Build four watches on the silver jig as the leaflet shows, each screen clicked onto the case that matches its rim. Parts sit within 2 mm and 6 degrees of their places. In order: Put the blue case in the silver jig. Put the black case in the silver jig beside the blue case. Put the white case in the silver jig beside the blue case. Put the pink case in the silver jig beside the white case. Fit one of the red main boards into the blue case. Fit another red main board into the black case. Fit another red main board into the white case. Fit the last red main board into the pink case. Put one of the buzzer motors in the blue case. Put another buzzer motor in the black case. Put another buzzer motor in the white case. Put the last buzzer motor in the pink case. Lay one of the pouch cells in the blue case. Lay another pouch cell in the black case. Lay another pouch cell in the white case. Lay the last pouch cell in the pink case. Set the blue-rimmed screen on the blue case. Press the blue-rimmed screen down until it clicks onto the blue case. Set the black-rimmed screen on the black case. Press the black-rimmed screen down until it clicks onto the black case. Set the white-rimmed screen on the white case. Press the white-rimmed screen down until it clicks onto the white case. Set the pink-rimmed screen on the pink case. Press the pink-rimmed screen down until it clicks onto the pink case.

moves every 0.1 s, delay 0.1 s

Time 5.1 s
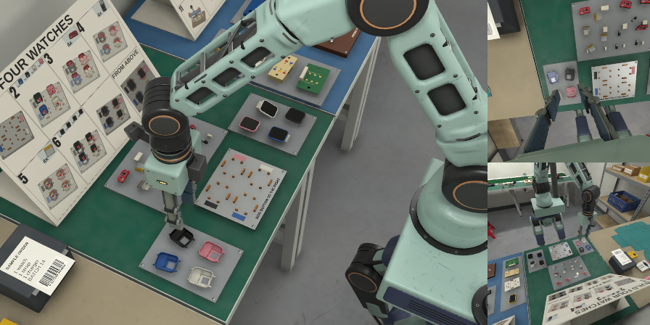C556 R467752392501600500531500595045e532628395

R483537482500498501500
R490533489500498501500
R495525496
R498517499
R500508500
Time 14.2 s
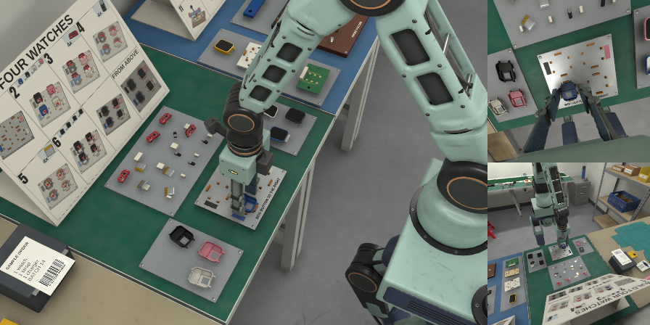C556 R499773418500600500544500590045e540625408

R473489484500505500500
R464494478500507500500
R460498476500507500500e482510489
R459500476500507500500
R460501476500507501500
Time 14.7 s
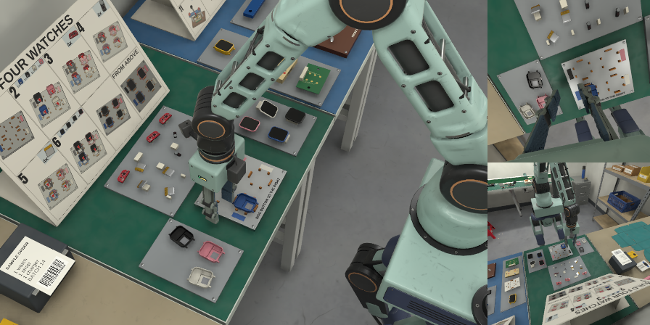C556 R482769408500600500554500584045e532629401

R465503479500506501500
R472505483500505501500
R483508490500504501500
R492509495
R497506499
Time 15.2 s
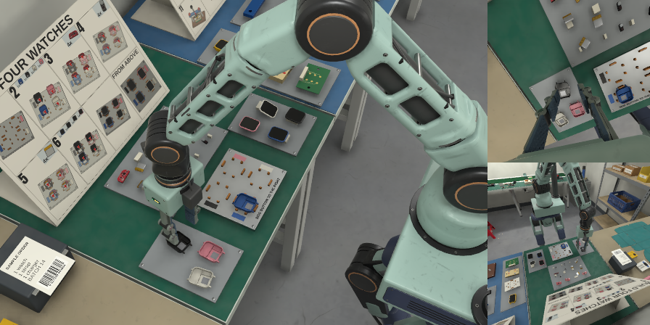C556 R467772399500600500562500579045e524635397

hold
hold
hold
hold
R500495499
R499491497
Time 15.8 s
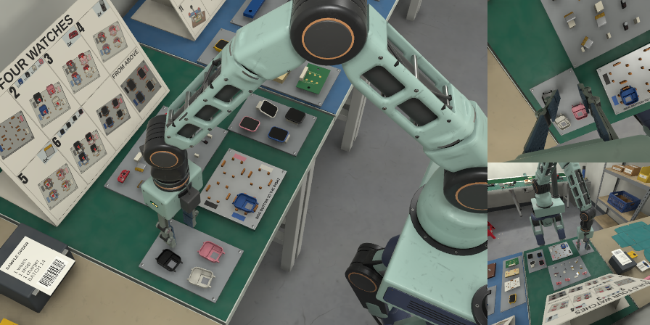C556 R467773399499600500562500579045e524635397

R494493486500499500500
R490498476500497500500
R489502472500496499500
R490503475500497500500
R493505484500498500500
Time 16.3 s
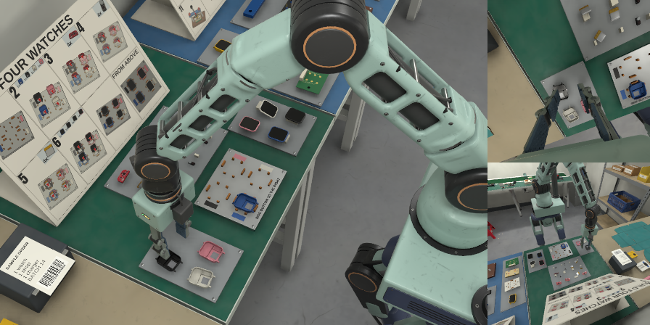C556 R463771389500600500558500581045e522636391

R497507494
R499505499
hold
hold
hold
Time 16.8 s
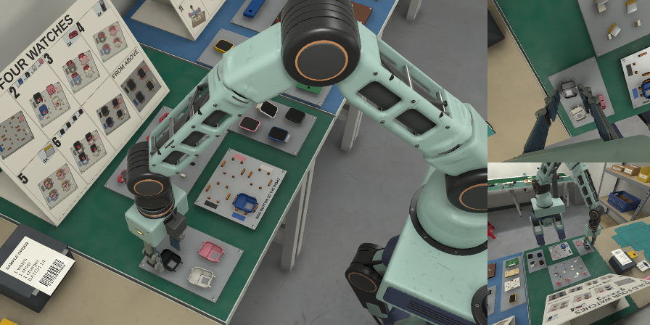C556 R462773386500600500557500582045e521638390

hold
R500503500
R500506500500499500500
R500507500
R500507500
hold
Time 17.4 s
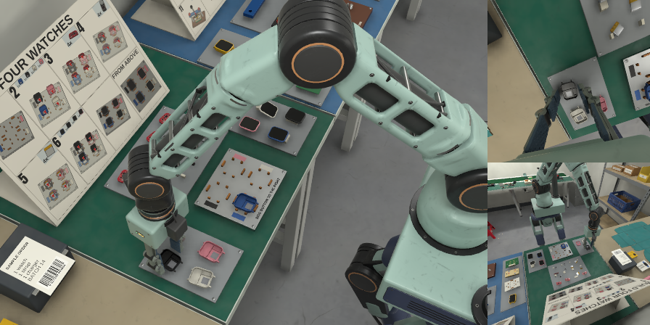C556 R462776386500600500557500582045e519639390

hold
hold
R500500500500500500486
hold
hold
hold
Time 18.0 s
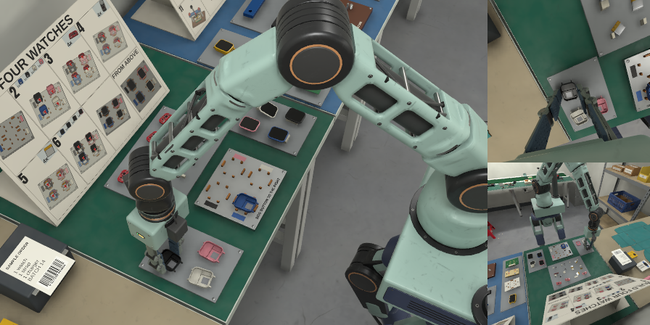C556 R462776386500600500557500582035e519640390

hold
hold
R500494500
R502487503
R508484513500498500500
R514485524499497500500
